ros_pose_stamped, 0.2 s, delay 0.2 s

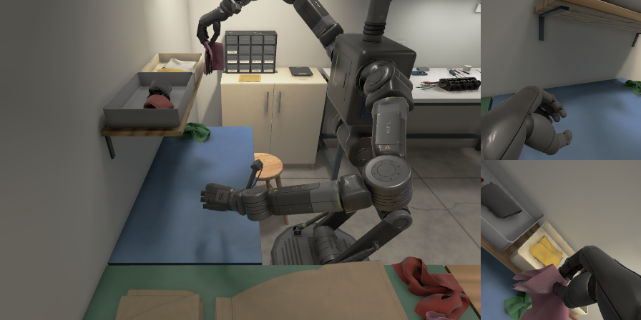R 546 -177 1283, 14 -19 -97, 99 5 13, 0, tips 16 42 122, 20 56 125, 4 56 124, -13 52 122, -28 54 109. L 494 300 931, 6 -73 -68, -97 10 -20, 23, tips 15 -28 124, 21 -66 125, 4 -66 125, -13 -67 121, -28 -68 109. Base. Camera 430 1033 1538, -1 -84 -55, -100 1 0
right_pose: {position: {x: 0.5456, y: -0.1767, z: 1.2825}, orientation: {x: 0.690, y: 0.715, z: -0.020, w: 0.116}}
right_gripper: {position: 0.0000}
right_thumb: {thumb_x: 0.0159, thumb_y: 0.0419, thumb_z: 0.1224}
right_index: {index_x: 0.0203, index_y: 0.0560, index_z: 0.1248}
right_middle: {middle_x: 0.0038, middle_y: 0.0560, middle_z: 0.1243}
right_ring: {ring_x: -0.0127, ring_y: 0.0517, ring_z: 0.1218}
right_little: {little_x: -0.0279, little_y: 0.0536, little_z: 0.1095}
left_pose: {position: {x: 0.4944, y: 0.2997, z: 0.9314}, orientation: {x: 0.583, y: -0.708, z: 0.329, w: 0.225}}
left_gripper: {position: 0.0226}
left_thumb: {thumb_x: 0.0153, thumb_y: -0.0280, thumb_z: 0.1242}
left_index: {index_x: 0.0206, index_y: -0.0656, index_z: 0.1249}
left_middle: {middle_x: 0.0038, middle_y: -0.0657, middle_z: 0.1253}
left_ring: {ring_x: -0.0129, ring_y: -0.0665, ring_z: 0.1214}
left_little: {little_x: -0.0280, little_y: -0.0684, little_z: 0.1092}
base: {forward: 0.0000, left: 0.0000, turn_left: 0.000}

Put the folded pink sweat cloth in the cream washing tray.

right_pose: {position: {x: 0.5836, y: -0.1767, z: 1.2824}, orientation: {x: 0.690, y: 0.715, z: -0.032, w: 0.108}}
right_thumb: {thumb_x: 0.0169, thumb_y: 0.0498, thumb_z: 0.1195}
right_index: {index_x: 0.0200, index_y: 0.0497, index_z: 0.1226}
right_middle: {middle_x: 0.0039, middle_y: 0.0543, middle_z: 0.1235}
right_little: {little_x: -0.0278, little_y: 0.0536, little_z: 0.1095}
left_pose: {position: {x: 0.4951, y: 0.2998, z: 0.9311}, orientation: {x: 0.583, y: -0.708, z: 0.329, w: 0.226}}
left_thumb: {thumb_x: 0.0153, thumb_y: -0.0279, thumb_z: 0.1242}
left_middle: {middle_x: 0.0038, middle_y: -0.0658, middle_z: 0.1253}
left_ring: {ring_x: -0.0129, ring_y: -0.0657, ring_z: 0.1214}
left_little: {little_x: -0.0279, little_y: -0.0685, little_z: 0.1092}
base: {forward: 0.0001, left: 0.0000, turn_left: 0.000}
